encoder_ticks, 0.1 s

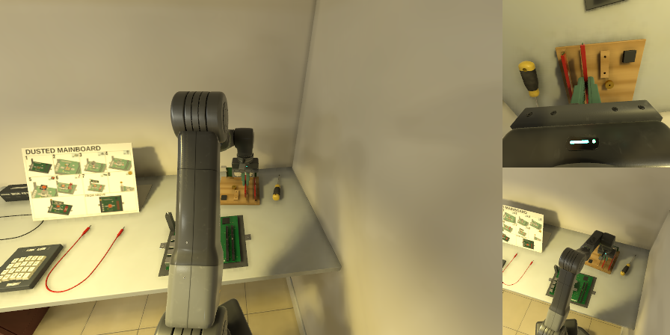R joints 30 46 69 0 65 -2, 531 -351 86, 0 0 -100, 48 88 0, 6. Torso joints 432. Base. Camera -90 -44 651, 72 -39 -57, -48 -88 0
2393,2573,2828,2050,2791,2026,6,432,0,0,2048

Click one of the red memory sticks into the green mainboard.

2381,2491,2935,2051,2767,2020,0,432,0,0,2048
